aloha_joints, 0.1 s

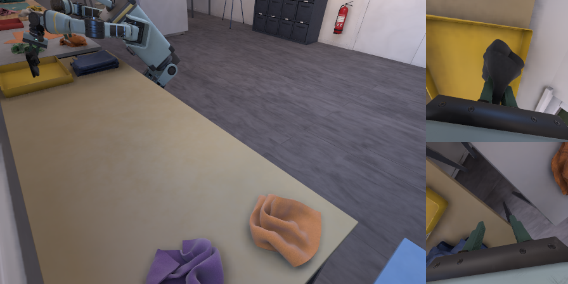R joints 134 45 -79 113 102 -103 -84, 469 -200 134, 1 0 -100, -45 -89 -1, 54. L joints 145 43 -100 85 -94 73 132, 681 271 158, 48 -2 -88, 88 -2 48, 16. Torso joints 281. Base. Camera 472 1994 626, -39 -69 -61, -87 49 0
[2.536, 0.746, -1.744, 1.487, -1.645, 1.281, 2.312, 0.15, 2.339, 0.790, -1.375, 1.964, 1.788, -1.806, -1.459, 0.49, 0.281, 0.000, 0.000, 0.000]

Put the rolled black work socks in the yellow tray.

[2.482, 0.684, -1.751, 1.399, -1.696, 1.236, 2.351, 0.10, 2.337, 0.790, -1.376, 1.964, 1.787, -1.804, -1.460, 0.49, 0.282, 0.000, 0.000, 0.000]
